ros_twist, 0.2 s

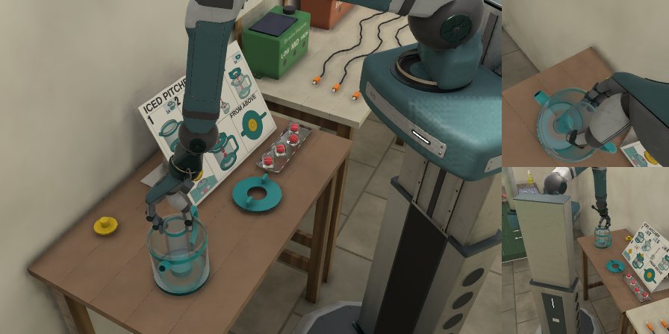R 507 -165 159, -12 27 -95, 74 -61 -27, 48, tips 15 15 124, 21 78 125, 4 77 124. Base. Camera 679 581 974, -32 -68 -65, -90 43 0

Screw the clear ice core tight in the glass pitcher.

twist: {linear: {x: -0.006, y: -0.005, z: -0.005}, angular: {x: 0.53, y: -0.74, z: -1.74}}
gripper: {position: 0.033}
thumb: {thumb_x: -0.001, thumb_y: -0.015, thumb_z: 0.005}
index: {index_x: 0.002, index_y: 0.008, index_z: 0.001}
middle: {middle_x: 0.000, middle_y: 0.000, middle_z: 0.000}
cmd_vel: {linear: {x: 0.000, y: 0.000}, angular: {z: 0.00}}
